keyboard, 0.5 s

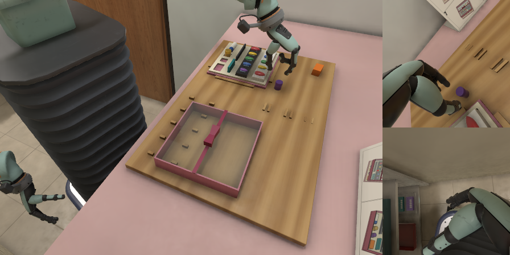R -427 704 312, 88 47 -3, -44 80 -41, 81, tips 13 -10 103, 18 89 104, 3 90 105. L 227 380 553, -1 100 0, -88 -1 47, 19, tips 13 -17 104, 13 -61 105, 5 -36 62. Base. Camera 1255, -2 74 67, 100 2 0

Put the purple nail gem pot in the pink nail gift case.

L> d6 f5 s9 q1 x1
